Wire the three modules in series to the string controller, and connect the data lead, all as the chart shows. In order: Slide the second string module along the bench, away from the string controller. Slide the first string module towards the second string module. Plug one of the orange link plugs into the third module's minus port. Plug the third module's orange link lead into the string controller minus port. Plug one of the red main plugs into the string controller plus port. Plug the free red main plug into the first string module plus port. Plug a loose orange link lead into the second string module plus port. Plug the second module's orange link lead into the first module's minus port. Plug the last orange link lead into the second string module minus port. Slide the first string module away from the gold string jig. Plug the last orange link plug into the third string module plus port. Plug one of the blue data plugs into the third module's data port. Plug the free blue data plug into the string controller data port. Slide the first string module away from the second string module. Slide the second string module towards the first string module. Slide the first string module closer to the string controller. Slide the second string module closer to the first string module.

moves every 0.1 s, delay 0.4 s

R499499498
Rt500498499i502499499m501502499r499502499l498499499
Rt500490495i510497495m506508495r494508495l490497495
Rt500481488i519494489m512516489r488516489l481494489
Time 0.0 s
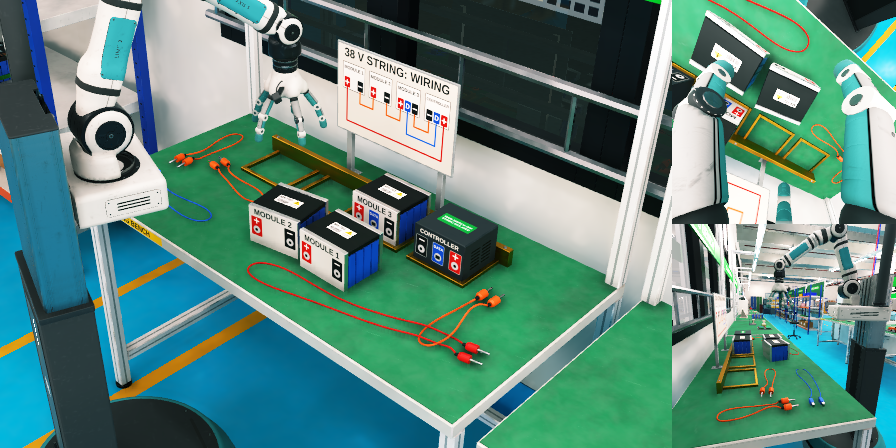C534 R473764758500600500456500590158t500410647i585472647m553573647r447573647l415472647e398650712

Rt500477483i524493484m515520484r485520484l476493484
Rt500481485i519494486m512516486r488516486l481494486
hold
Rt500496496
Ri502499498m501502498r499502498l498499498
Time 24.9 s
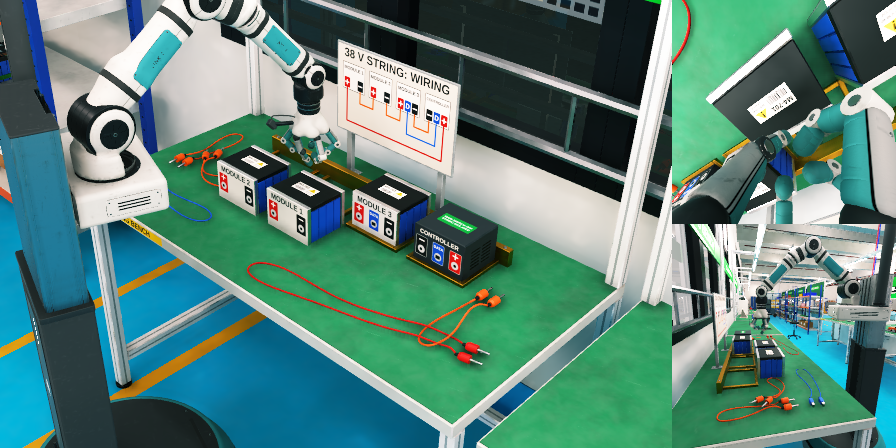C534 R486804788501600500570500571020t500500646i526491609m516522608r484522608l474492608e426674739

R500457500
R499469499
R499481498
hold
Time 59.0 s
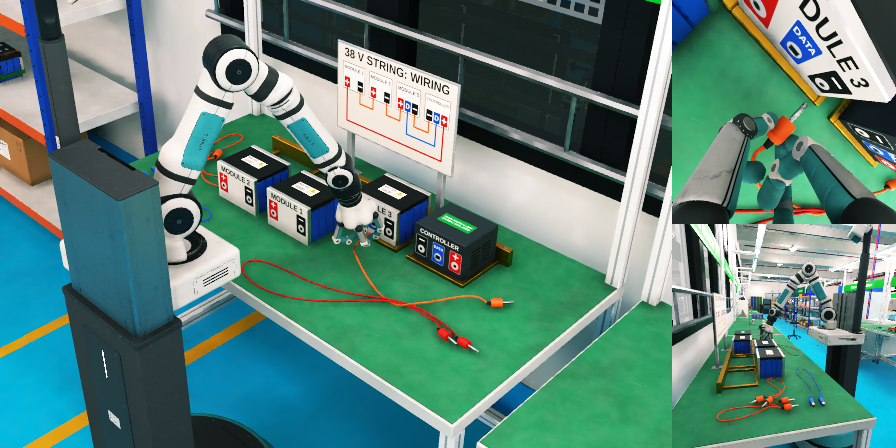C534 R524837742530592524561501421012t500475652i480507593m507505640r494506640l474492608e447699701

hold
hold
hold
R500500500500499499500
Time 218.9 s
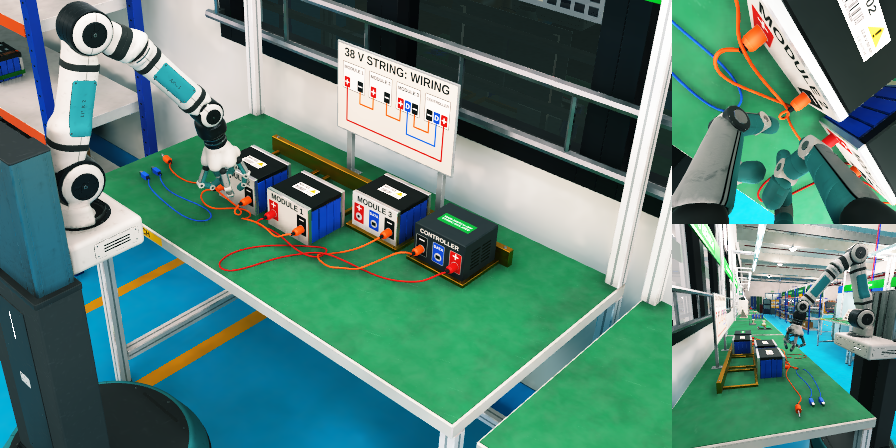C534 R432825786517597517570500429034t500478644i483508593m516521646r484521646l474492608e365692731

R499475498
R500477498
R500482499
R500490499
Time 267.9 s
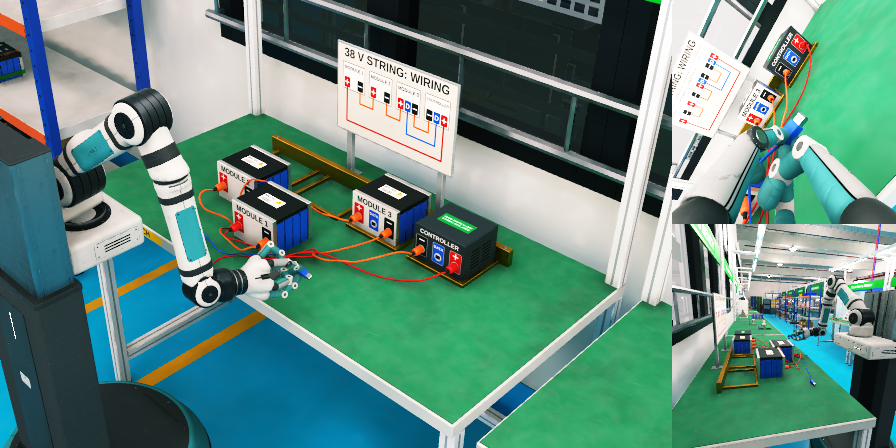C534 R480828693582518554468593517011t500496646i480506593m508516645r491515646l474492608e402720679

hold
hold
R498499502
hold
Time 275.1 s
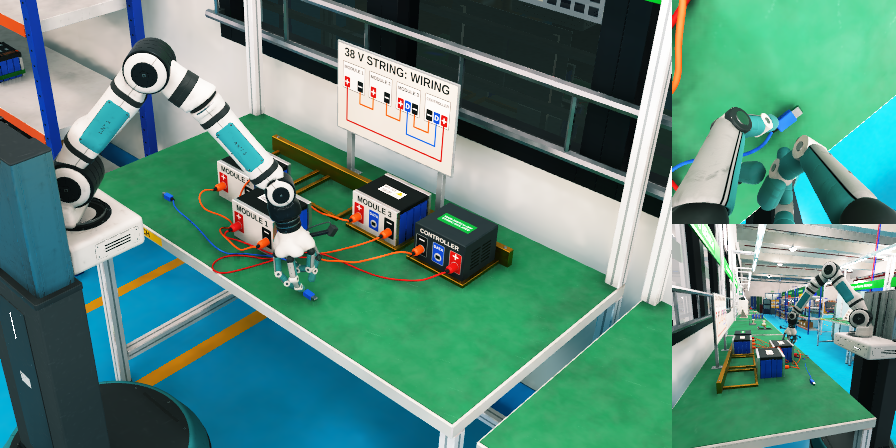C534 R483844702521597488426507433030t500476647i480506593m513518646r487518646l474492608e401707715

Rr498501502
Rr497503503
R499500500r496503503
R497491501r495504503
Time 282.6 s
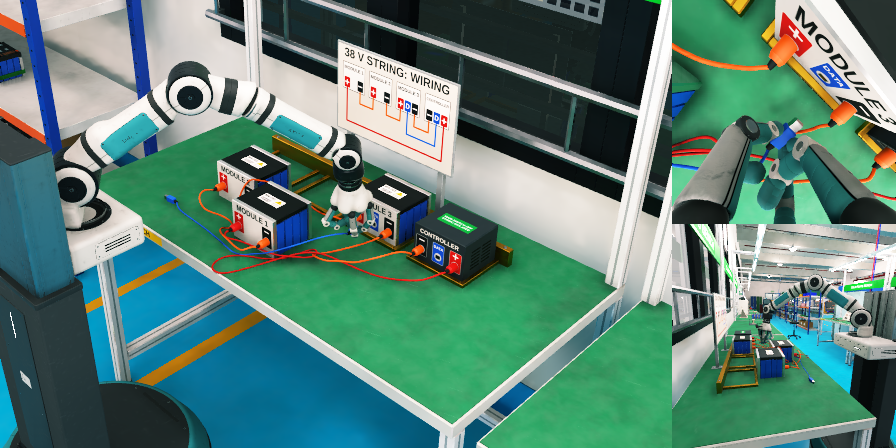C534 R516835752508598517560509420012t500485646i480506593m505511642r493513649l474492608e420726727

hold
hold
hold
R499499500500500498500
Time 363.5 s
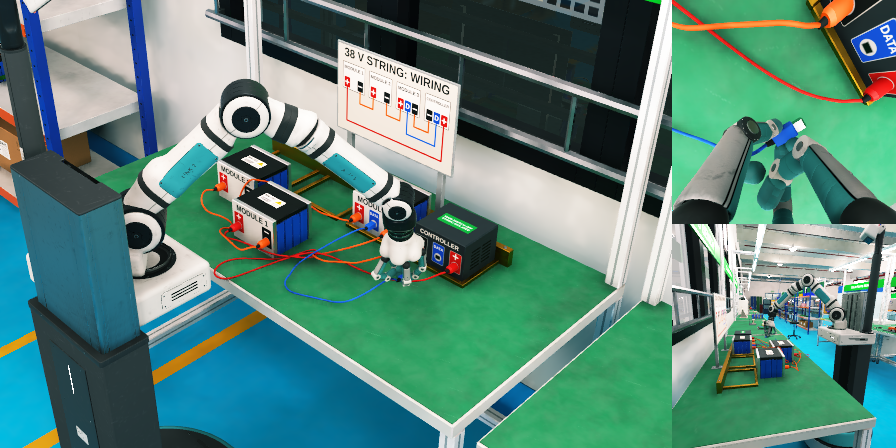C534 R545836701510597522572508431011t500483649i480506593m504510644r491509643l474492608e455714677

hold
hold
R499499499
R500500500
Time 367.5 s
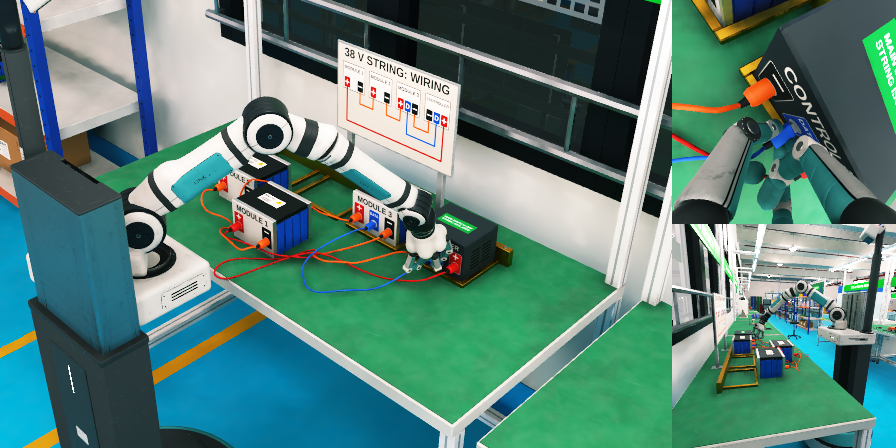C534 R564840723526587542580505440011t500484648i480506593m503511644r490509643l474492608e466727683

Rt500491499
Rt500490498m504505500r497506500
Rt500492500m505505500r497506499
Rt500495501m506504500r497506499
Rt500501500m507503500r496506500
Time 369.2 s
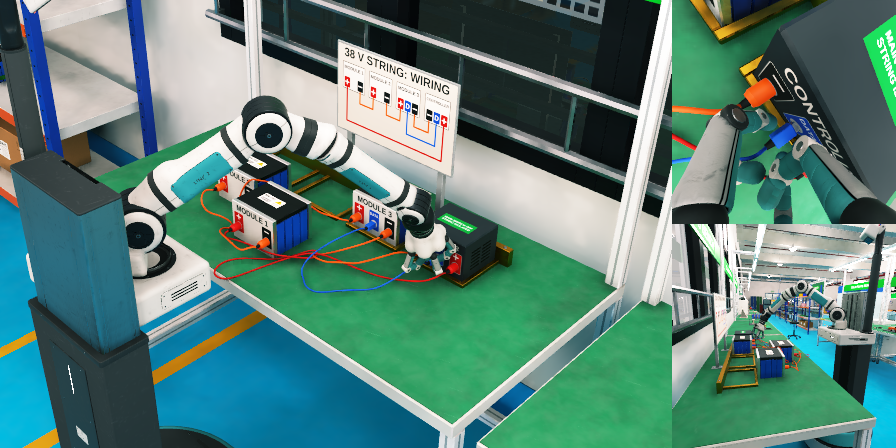C534 R564840723526589539577505437031t500474645i480506593m510515639r483520642l474492608e465726683

R496499498495503502500t500502499m499499501r503498501
R497499499t500502499m500495501r504498501
Rt500502499r503498501
Rm500497501
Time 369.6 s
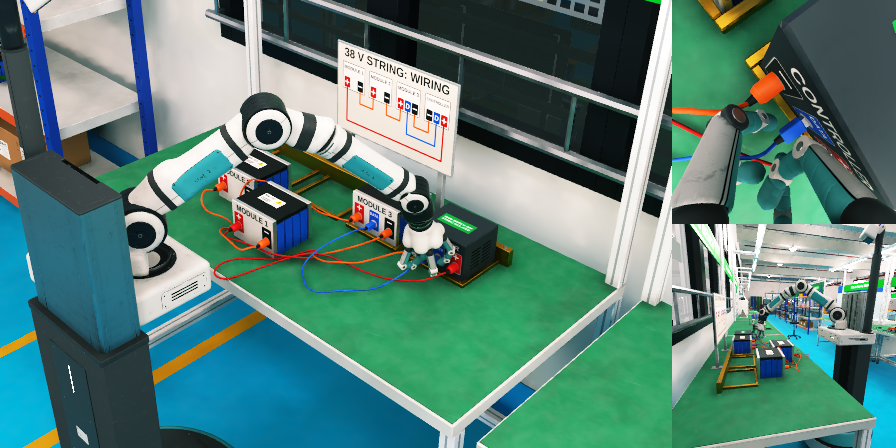C534 R562841721522594525573502432038t500474645i480506593m515523643r482521642l474492608e465726687

Rt500505502m498496501r503497500
Rt500504503r503497500
Rt500505502m497496500
Rt500508499m497495499r503497500
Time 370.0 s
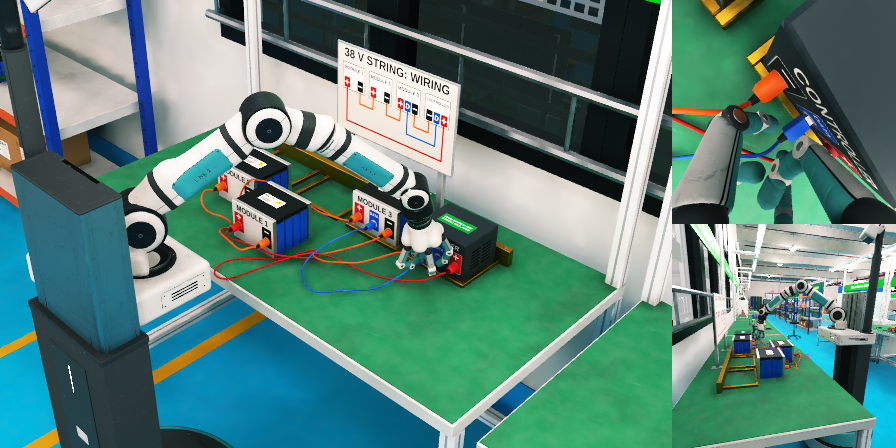C534 R561841721521596521571500430033t500477644i480506593m515521644r485520644l474492608e464726688

Rt500510497m496495498r503496499
Rt500511496m496494498r503496499
Rt500513493m496495498r504495498
Rt500513492m496494497r504495498
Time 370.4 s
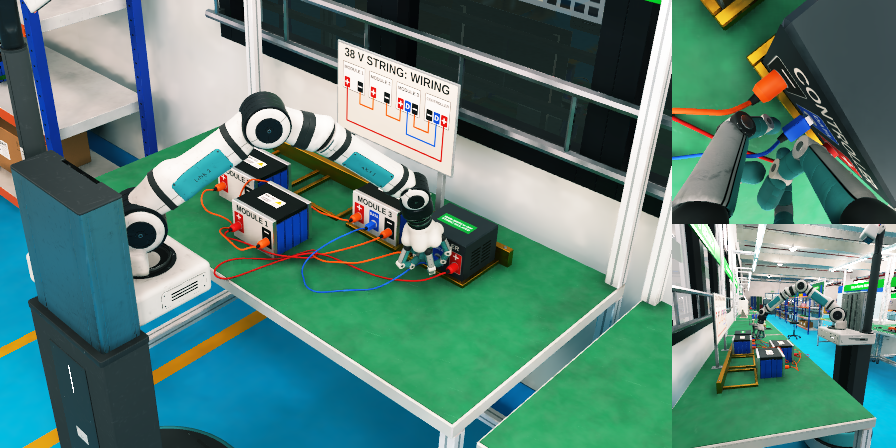C534 R561841721521596521571500430025t500481647i480506593m513517645r487517644l474492608e464726688

Rt500513492r504495498
Rt500513492r503495498
Rt500513492r503495498
Rr503494497
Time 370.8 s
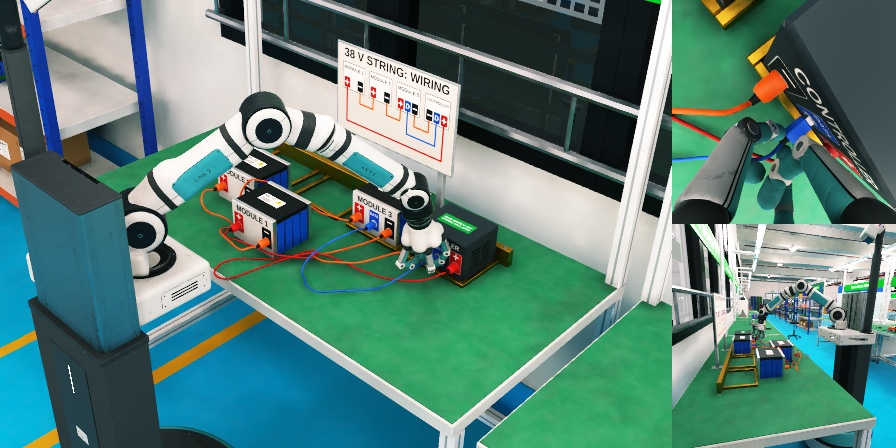C534 R561841721521596521571500430013t500491644i480506593m510515645r491512643l474492608e464726688

Rt500513492
hold
R502497502
R504496504
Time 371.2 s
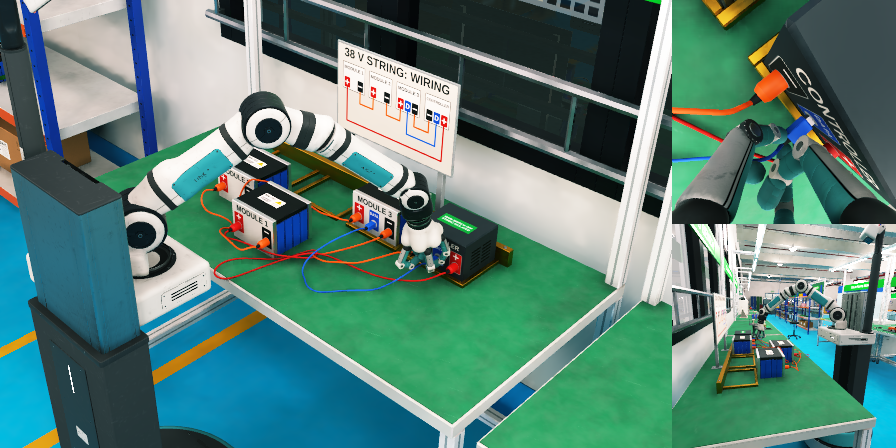C534 R561841721521596521571500430011t500493643i480506593m510516645r492511643l474492608e464726688

R506496506
R509496508
R510497509t500510494
R510497509
hold
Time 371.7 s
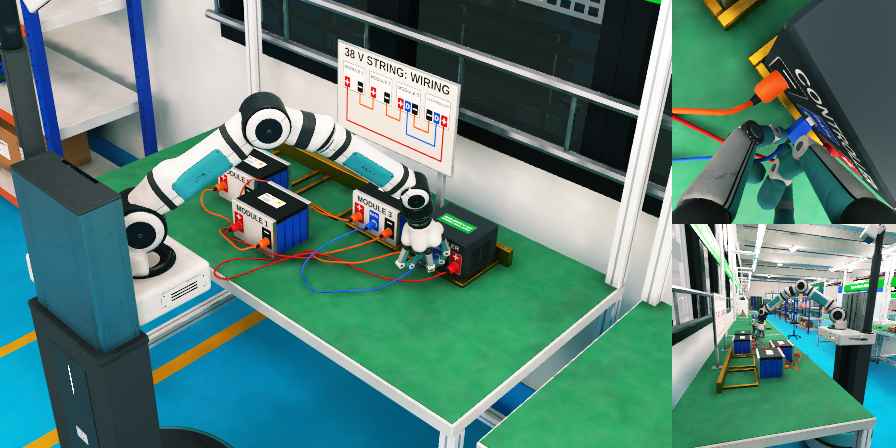C534 R561841721520596521571500430011t500493644i480506593m510516645r492511643l474492608e464726688

hold
R506497503
R502497500501500499500
R499498498500500500500
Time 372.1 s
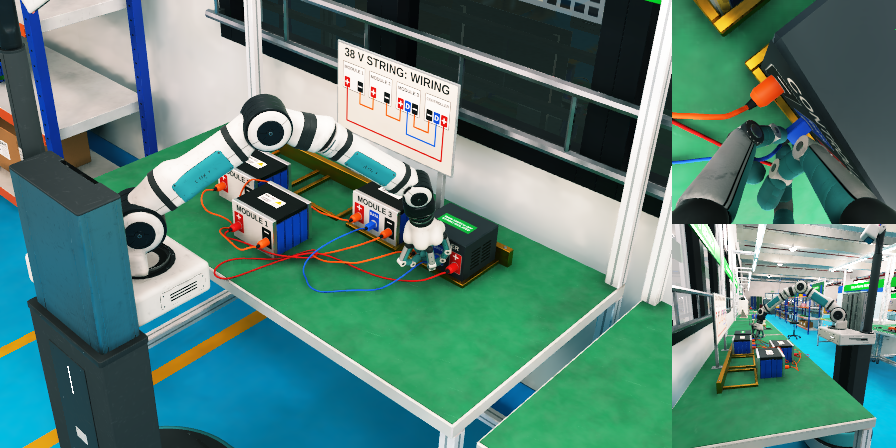C534 R561841722519596520571501430011t500493644i480506593m509516645r491511643l474492608e465728689

R497498497
R497498497
Rt500510494m496492496
Rt500509494
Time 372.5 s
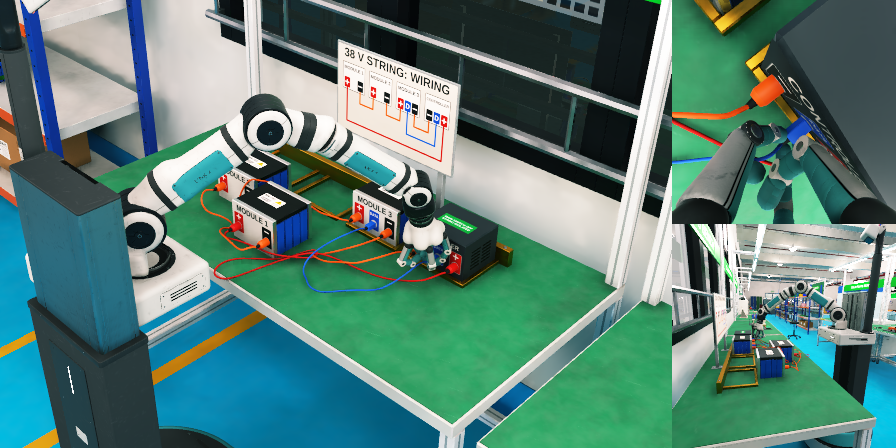C534 R561841722519596521571501430010t500493644i480506593m509516645r492511643l474492608e465727689

Rt500508495
Rt500494500m502503500r498503500
Rt500493501m503503500
Rt500493501
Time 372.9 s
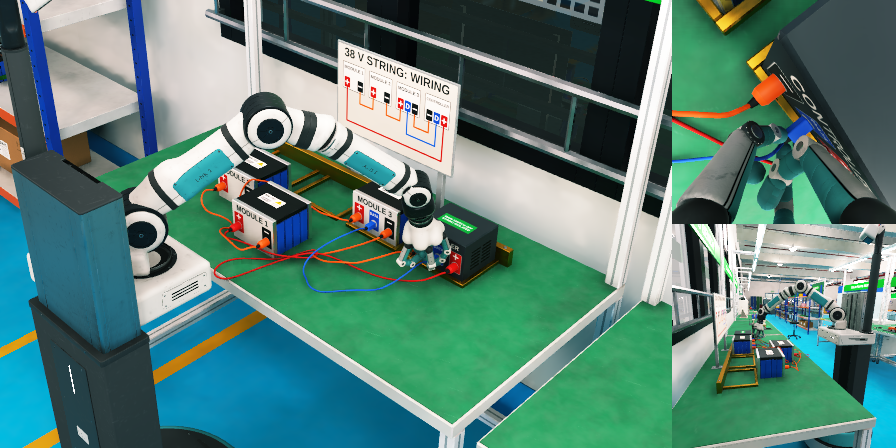C534 R561841722519596520571501430010t500493644i480506593m510516645r492511643l474492608e465726688

Rt500493501m503503500r498503500
Rt500493501m504504501r497503500
Rt500493501m503503501r496505502
Rt500493501r495506503
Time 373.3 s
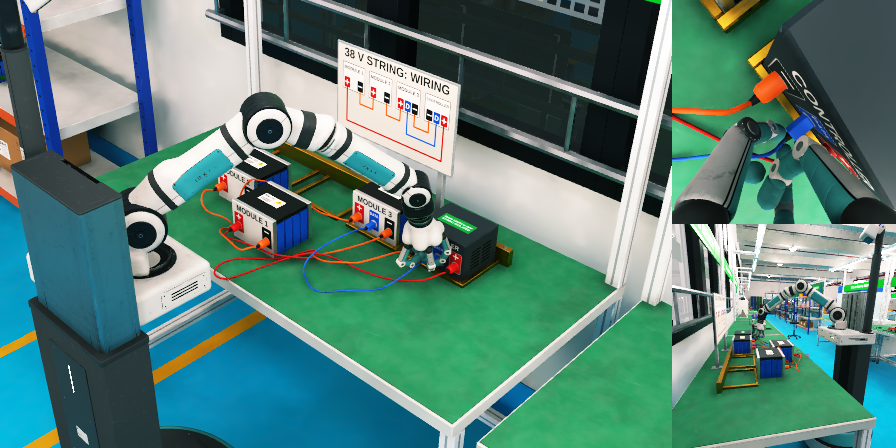C534 R561841721519596520571501430016t500488645i480506593m512518645r491512643l474492608e465726688

Rt500493500m501500501r496506503
Rt500496500
Rt500499499
Rt500502498
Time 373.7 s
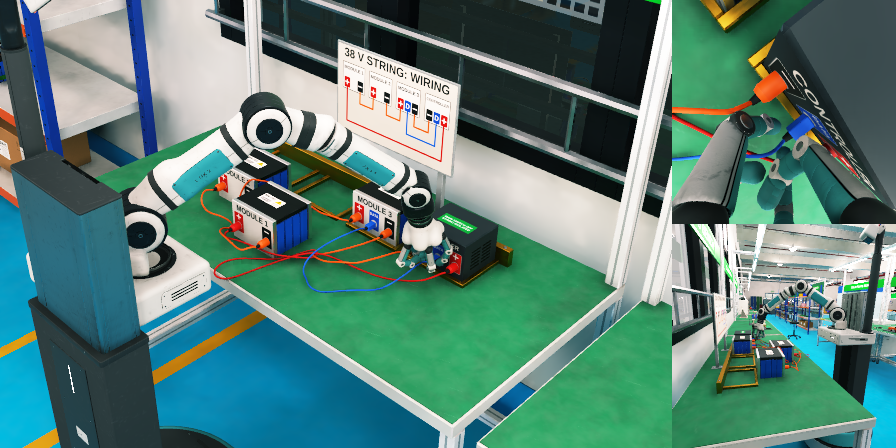C534 R561841721519596520571501430029t500480646i480506593m515522646r488516644l474492608e465726688

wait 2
R496489497
R493478493
R490465490
R489457489
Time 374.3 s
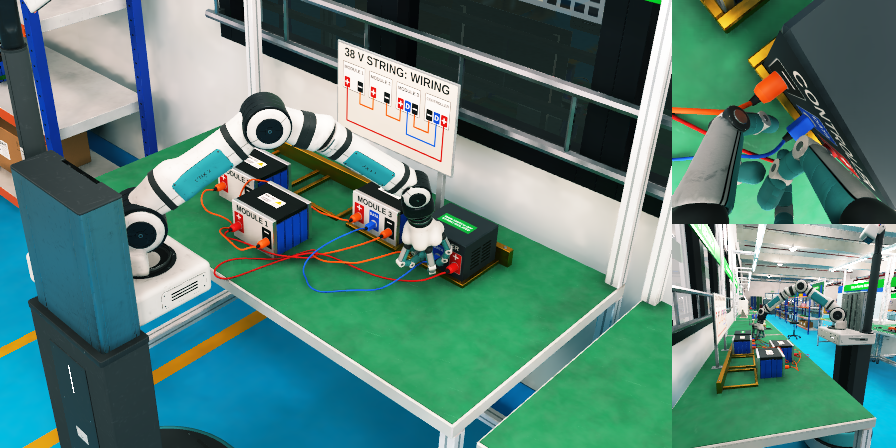C534 R561841721519596520571501430034t500477644i480506593m516522647r485521646l474492608e465726688

R492452493
R496454497
R498465499
R499476499
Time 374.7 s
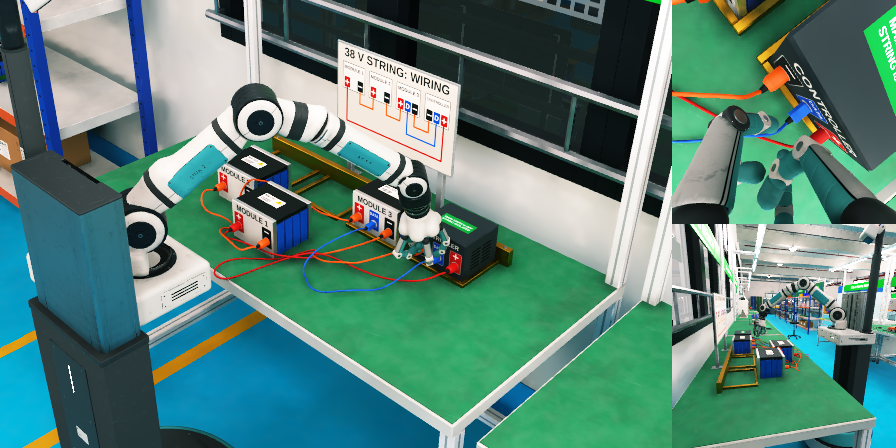C534 R558830718519596520571500430034t500477644i480506593m516521647r485521646l474492608e460720686

R500488500
hold
hold
R499499499
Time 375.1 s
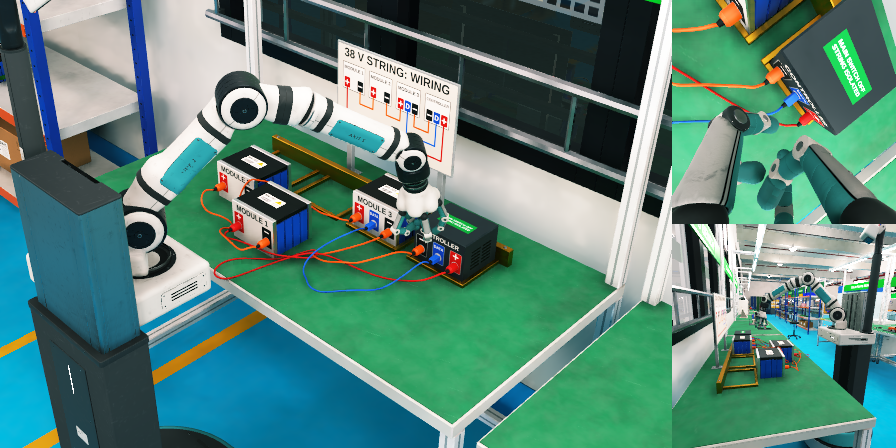C534 R556813717519596520571500430034t500477644i480506593m516521647r485521646l474492608e453713684

hold
hold
hold
R499499499
hold
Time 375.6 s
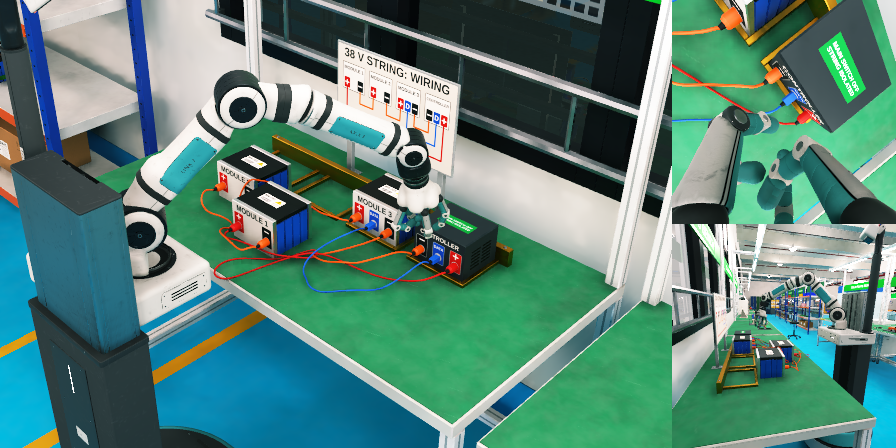C534 R556811717519596520571501430034t500477644i480506593m516521647r485521646l474492608e452712684

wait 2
Rt500495502i502499507m503504501r497504502l498499504
Rt500471507i523493538m516522505r483523506l484495523
Rt500437501i576475557m536550499r463550500l449484534
Rt500424490i617462537m546563486r454564486l423475520
Rt500436479i613463504m540556476r460556476l428476499
Rt500461479i576476479
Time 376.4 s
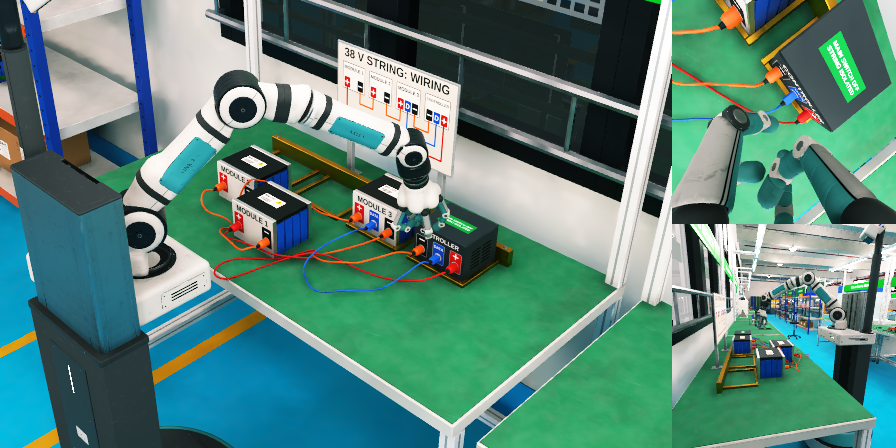C534 R556811717519596520571501430039t500475645i481506596m517523647r484523647l474492610e452712684

Rt500484489i534489480m511515487r489515487l481494489
Ri513496490
Rt500495494
Rt500497496
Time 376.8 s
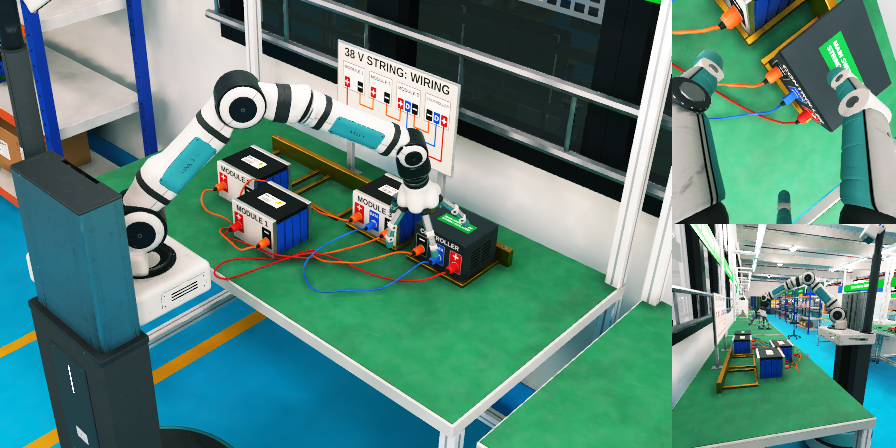C534 R556811717519596520571501430158t500394636i591470644m563586637r437587637l398467636e452712684

hold
Rt500501501i499500500m499499501r500499501l501500501
R491498504499496501500t500506505i495501503m497496503r503496503l505501503
R480499511498490501500t500509508i492503505m495493505r505493505l509503505
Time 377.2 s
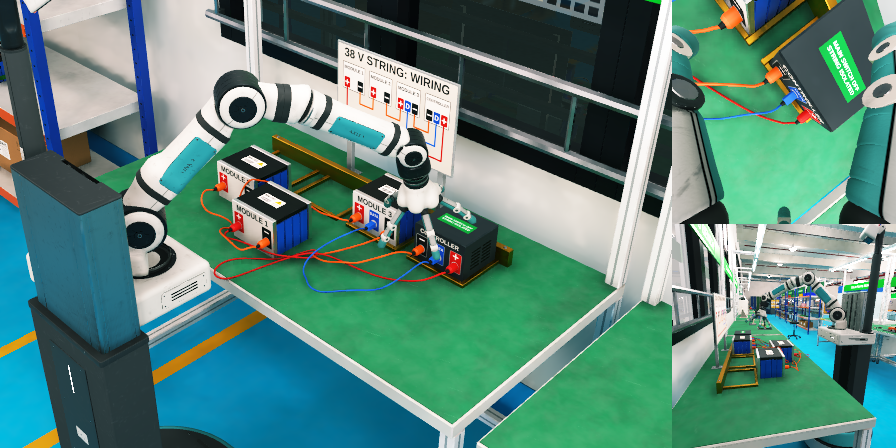C534 R556811717519596520571501430158t500385629i612464629m569594630r431595629l387464629e452712684

R466499519498484501500t500511509i490503507m493491507r507491507l511503507
R454498525497478502500t500511509i489504508m493491508r507491508l510503507
R447499529496475502500t500506504i490503507m497496503r506492507l510503507
R445500530496473502500t500505503m498496503r502497502l507502505
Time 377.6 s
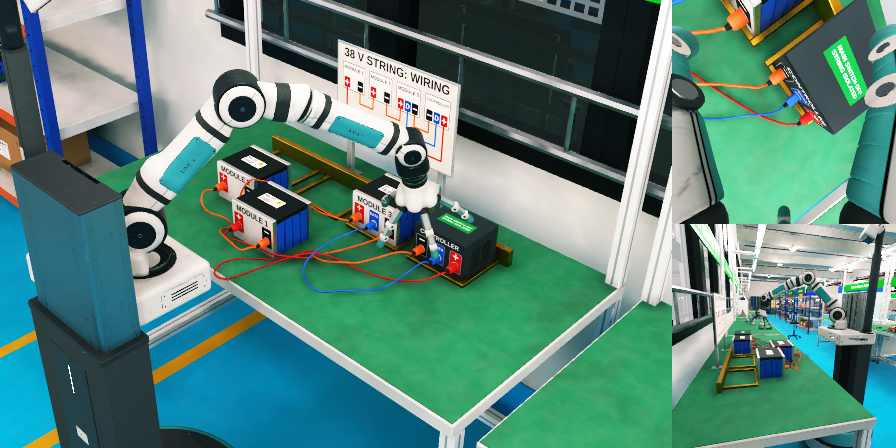C534 R554811718517596520574501433158t500387630i610464631m567592631r432593631l390464631e452712684

R444499530495473502500m498497503r502497503
R444499530495473502500i495502503m497496503r503496503l504501502
R444500531496473501500t500498499i499500500m499500500r500499500l501501500
R444500530496473501500t500499499i498501501m498498501r502497501l502501501
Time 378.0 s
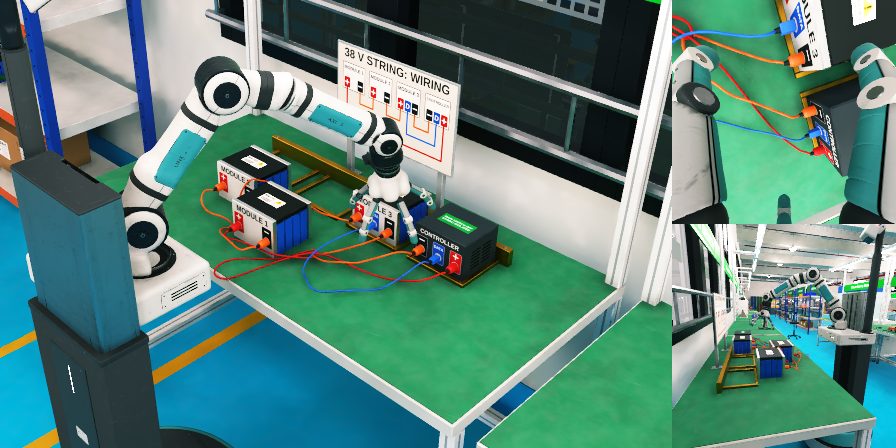C534 R534811729509598520592499461158t500398639i598468639m561584638r440583639l402468639e443706687

R444499530495473500500t500500501i501500499m500501500r499500500l499500500
R445499530495473500500m500500501
R445500531496473499500r500501500
R445500530496473499500
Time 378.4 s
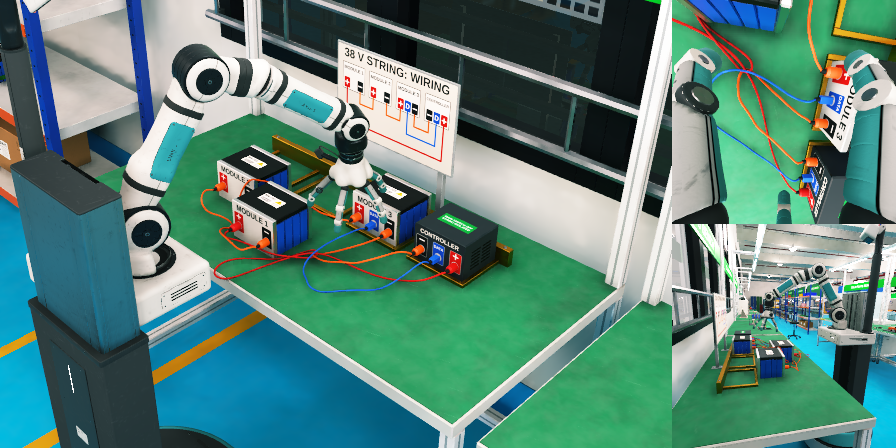C534 R509812743501599514600499502158t500399640i594469641m559581640r441581641l406469641e432700691

R446499529496474498500
R449500527497476498500
R458500522498481499500
R471499515498486500500
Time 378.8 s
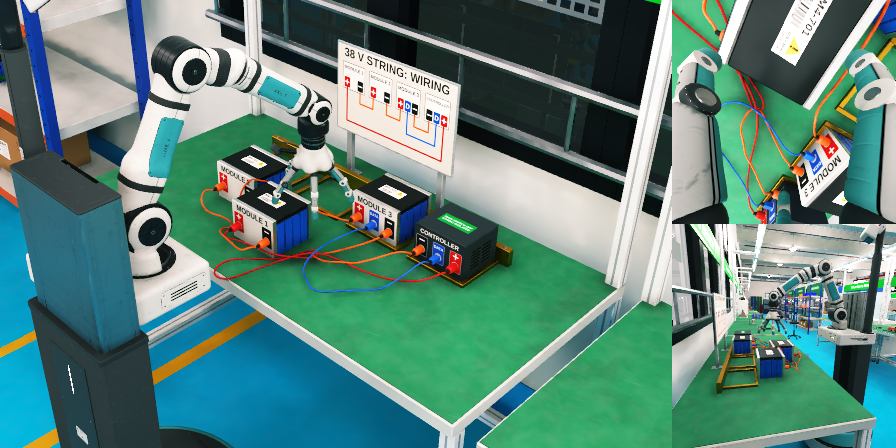C534 R485812757498600506591499542158t500399641i595469640m559581641r441581641l405469641e422697694

R485499507499492500500
R495499502
hold
hold
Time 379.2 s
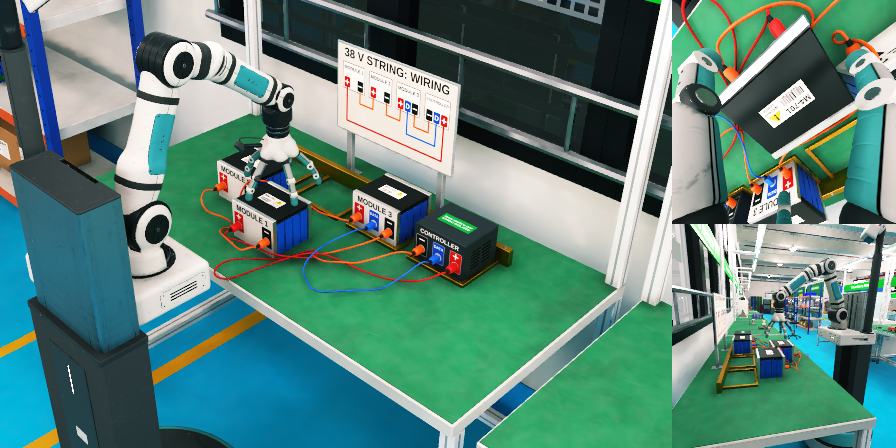C534 R465812768500600500572500569158t500400641i595469640m559581641r442581641l405469641e414696697

hold
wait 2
R501500498
R501500498
hold
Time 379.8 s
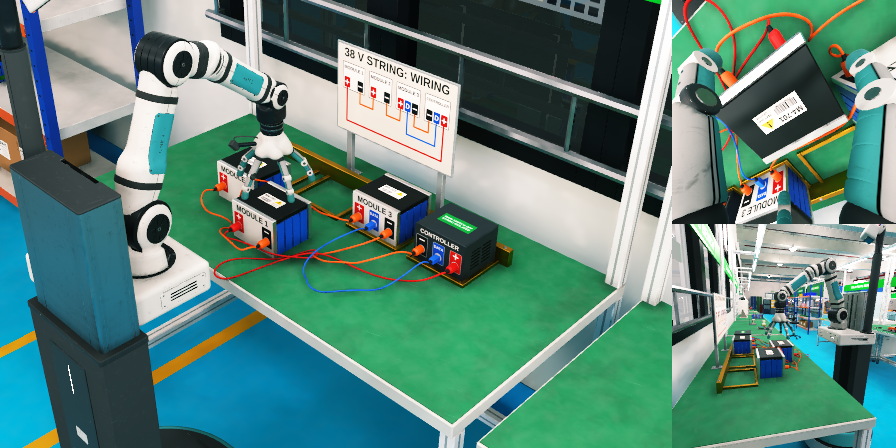C534 R463812770500600500569500573158t500400641i595469640m559581641r442581641l405469641e413696698

hold
R499511498
R499523497500501500500
R499527497
R500524498
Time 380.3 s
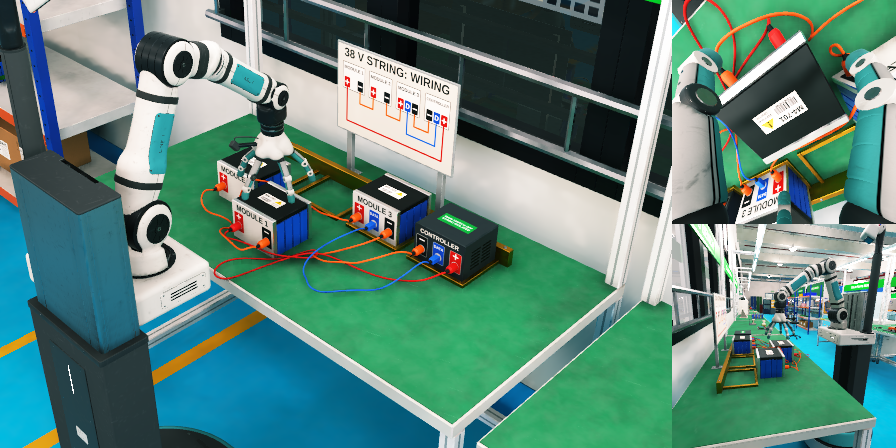C534 R463812769500600500569500573158t500400641i595469640m559581641r442581641l405469641e413696698

R500522498
R500519498
R500511499
hold
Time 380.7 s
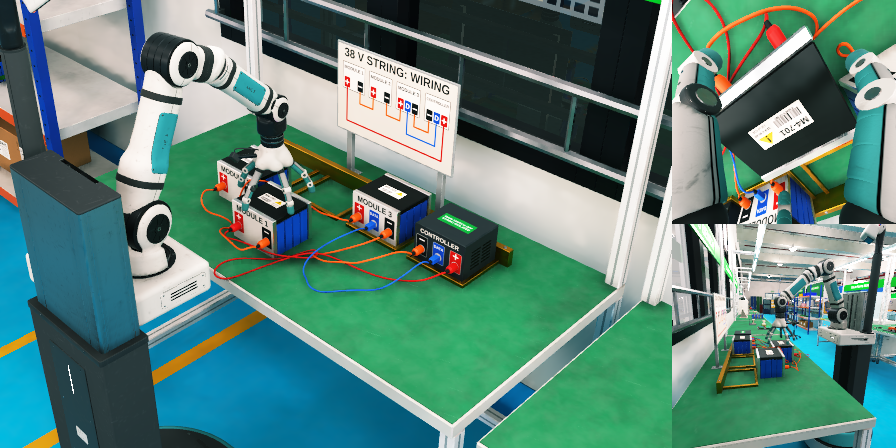C534 R462822769500600500569500572158t500400641i595469640m559581641r442581641l405469641e416698701

hold
hold
Rt500504501m498496502r501498501l503501501
Rt500507503i497501502m496494504r503496503l506502503
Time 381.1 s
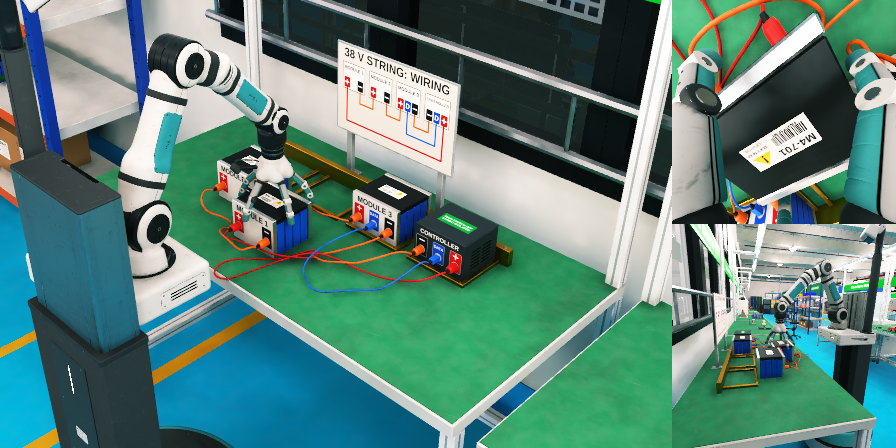C534 R462828769500600500569500572158t500400641i595469640m559581641r442581641l405469641e418700705

Rt500506503m496494504
Rt500502502i497501502r502497503l503501502
Rt500501501i497501502m496495503r502496503l502501502
R500499498500501500500t500501501i497501502m496495502r503496503l502501502
Rt500503502i497501502r504494503l503501502
